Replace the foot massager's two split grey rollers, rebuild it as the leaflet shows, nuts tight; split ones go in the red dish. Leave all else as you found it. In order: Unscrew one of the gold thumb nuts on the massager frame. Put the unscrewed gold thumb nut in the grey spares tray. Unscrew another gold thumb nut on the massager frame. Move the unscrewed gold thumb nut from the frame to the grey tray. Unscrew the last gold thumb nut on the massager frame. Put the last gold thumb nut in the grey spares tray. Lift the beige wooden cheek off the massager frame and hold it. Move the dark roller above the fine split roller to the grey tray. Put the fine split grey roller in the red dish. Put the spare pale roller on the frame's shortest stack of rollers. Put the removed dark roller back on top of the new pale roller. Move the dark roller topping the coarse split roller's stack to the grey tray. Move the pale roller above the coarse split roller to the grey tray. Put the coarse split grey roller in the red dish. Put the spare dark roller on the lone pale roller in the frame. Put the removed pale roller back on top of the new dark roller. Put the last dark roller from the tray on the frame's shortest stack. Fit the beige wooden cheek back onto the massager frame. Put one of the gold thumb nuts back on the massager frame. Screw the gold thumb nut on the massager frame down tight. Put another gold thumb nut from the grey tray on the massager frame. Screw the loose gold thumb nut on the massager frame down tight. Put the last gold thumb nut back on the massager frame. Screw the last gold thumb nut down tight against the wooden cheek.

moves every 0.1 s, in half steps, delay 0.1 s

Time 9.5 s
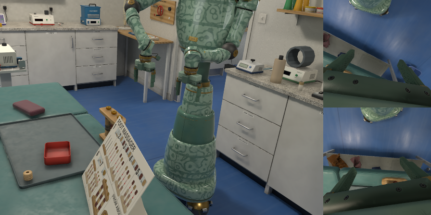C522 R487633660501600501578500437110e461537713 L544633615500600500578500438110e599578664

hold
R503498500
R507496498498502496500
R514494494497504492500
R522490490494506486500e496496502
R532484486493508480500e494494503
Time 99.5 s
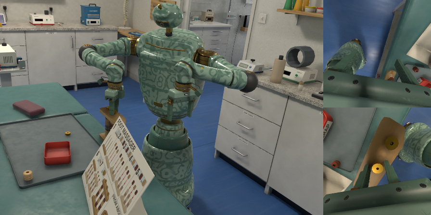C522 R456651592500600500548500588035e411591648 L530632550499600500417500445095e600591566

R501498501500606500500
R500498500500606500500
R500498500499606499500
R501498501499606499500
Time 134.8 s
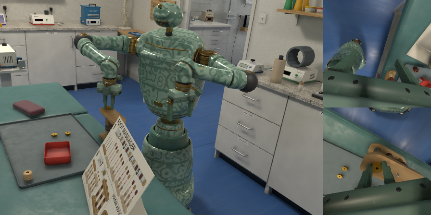C522 R448651604500600500600500493024e402583659 L530632550499600500417500445095e600590566

R501500501501392499500
R501500501501392499500
R503500500500394500500
R503500500500394500500e500538500
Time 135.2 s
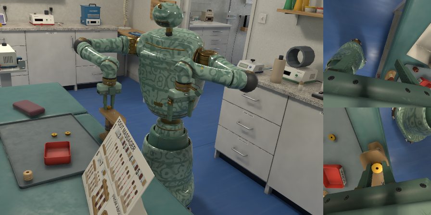C522 R448651604500600500574500567024e401589660 L530632550499600500417500445095e600590566

R503500500503392500500
R501502499503392500500
R501502501500394500500
R501502501500394500500
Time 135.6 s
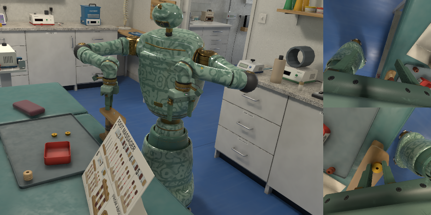C522 R448651604500600500503500600024e402596660 L530632550499600500417499445095e600591566

R501502501501392499500
R501502501501392499500
R501502501501392499500e507538501
R501502501501392499500
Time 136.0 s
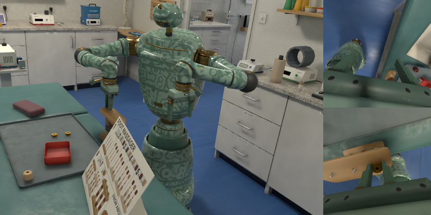C522 R448651604500600500430500571024e402603661 L531632550499600500417500445095e600591566

R501502501501394499500
R501502501500394500500
R501502501500392500500
R501502501503392500500e514538499
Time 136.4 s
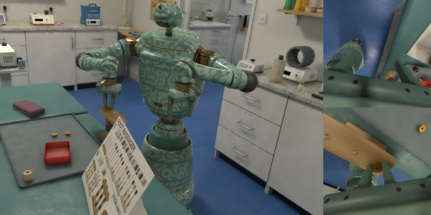C522 R448651604500600499400500499024e404609661 L531632550499600500417500445095e600591566

R501502501503392500500
R501502501501394499500
R501504501500426500500
R501504501500468500500
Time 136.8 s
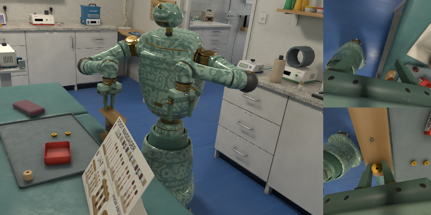C522 R448651604500600500429500429024e407616661 L531632550499600500417500445095e600591566

hold
hold
R500500500500500500500
hold
hold
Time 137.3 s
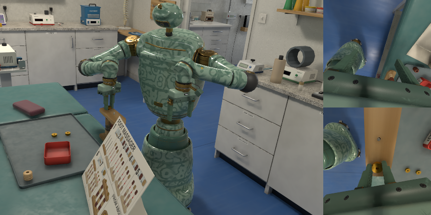C522 R448651604500600500435500424024e407616661 L531632550499600500417500445095e600591566

hold
hold
R500500500500500500511
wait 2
R501498501
R501498501500526500500
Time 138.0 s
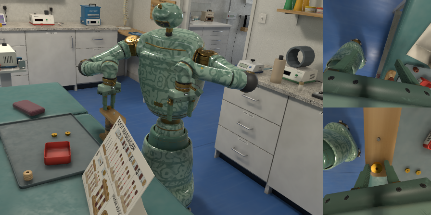C522 R448651604500600500435500424035e407616661 L530632550499600500417500445095e600591566

R501500501500568500500
R500502503500596500500
R499500501497606500500e489474503
R499498501497606500500
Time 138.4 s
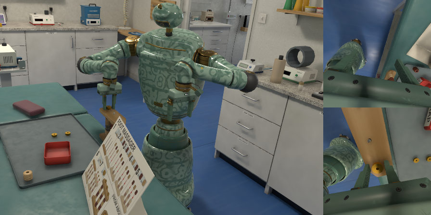C522 R448651604500600500405500468035e404610661 L531632550499600500417500445095e600591566

R501498501500606500500
R500498500500606500500
R500498500499606501500
R501498501497606500500
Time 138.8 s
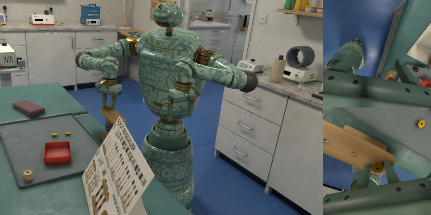C522 R448651604500600500411500546035e403603661 L531632550499600500417500445095e600591566

R501498501499606499500e494476500
R500498500499608499500
R500500500500606500500
R499498501500606500500
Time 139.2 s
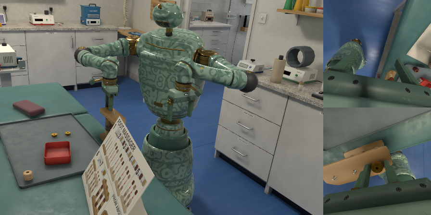C522 R448651604500600500472500596035e402597660 L530632550500600500417500445095e600591566

R501498501500606500500
R501498501499606501500
R500498500499606501500
R500498500499608499500e500476500
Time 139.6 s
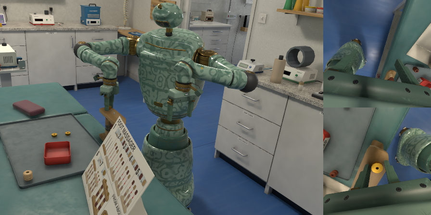C522 R448651604499600500549500587035e402590660 L530632550500600500417500445095e600591566

R500498500499608499500
R500498503500606500500
R501498501500606500500
R501498501499606499500
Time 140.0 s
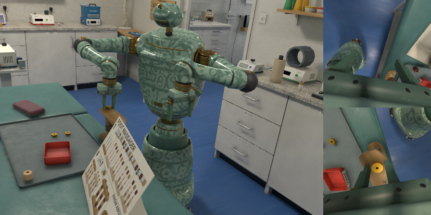C522 R448651604500600500597500524035e402584659 L530632550500600500417500445095e600591566

R501498501497606500500
R500498503500606500500
R500498500500606500500
R500498500500606500500
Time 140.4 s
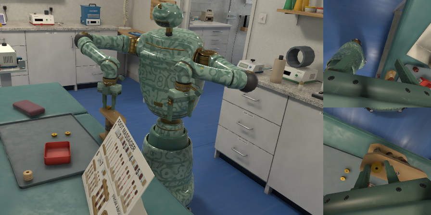C522 R448651604500600501585500447035e404577658 L530632550500600500417500445095e600591566

R500498500499608499500
R501498501497582500500
R501498501500540500500
R501498501500510500500
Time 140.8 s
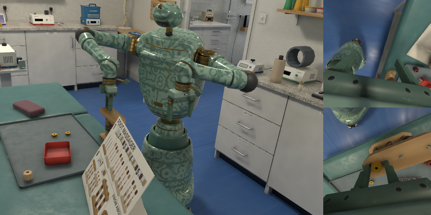C522 R448651604500600500534500406035e405571658 L530632550500600500417500445095e600591566

hold
R499498501500498500486
hold
hold
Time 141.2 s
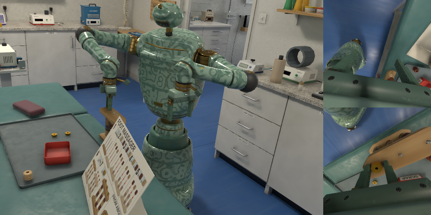C522 R448651605500600500532500405026e405571658 L530632550499600500417500445095e600591566

hold
R500500500500476500494
R500500500500432500500
R500500500500400500500
